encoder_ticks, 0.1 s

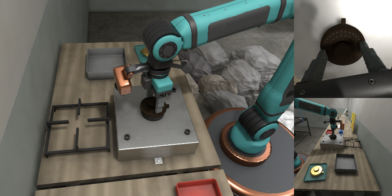R joints -21 -3 105 0 78 -4, 582 203 123, 0 0 -100, -42 91 0, 62. Camera 616 717 666, -1 -70 -72, -100 -5 7
1807,2010,3243,2051,2937,2003,62

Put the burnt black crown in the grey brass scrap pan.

1807,2011,3245,2051,2934,2003,62
